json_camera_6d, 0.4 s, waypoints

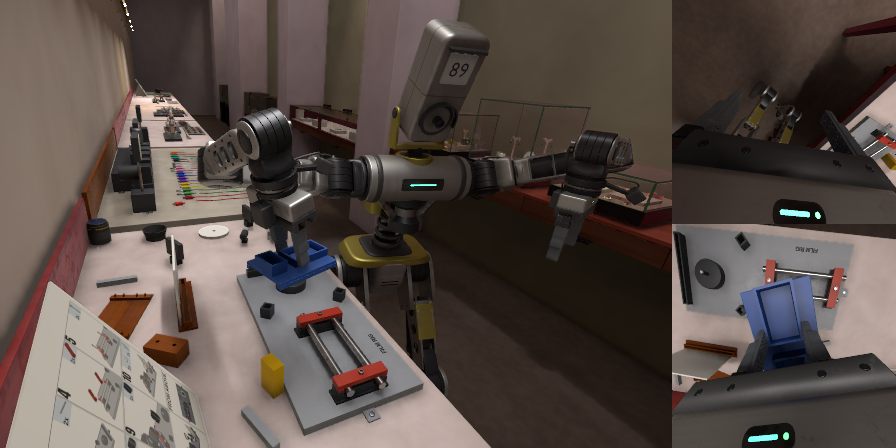R -75 48 612, 11 83 55, 72 31 -62, 46. L 480 48 760, -7 92 38, -72 22 -66, 110. Base. Camera 1354, 7 -92 -38
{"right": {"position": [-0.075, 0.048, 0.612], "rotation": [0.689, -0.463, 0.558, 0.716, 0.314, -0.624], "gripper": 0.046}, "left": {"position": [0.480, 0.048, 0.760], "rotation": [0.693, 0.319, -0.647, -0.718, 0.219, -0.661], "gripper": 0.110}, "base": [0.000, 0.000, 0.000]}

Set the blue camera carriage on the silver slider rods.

{"right": {"position": [-0.054, 0.047, 0.616], "rotation": [0.471, -0.536, 0.701, 0.881, 0.237, -0.410], "gripper": 0.038}, "left": {"position": [0.481, 0.048, 0.760], "rotation": [0.692, 0.319, -0.647, -0.718, 0.218, -0.661], "gripper": 0.110}, "base": [0.000, 0.000, 0.000]}
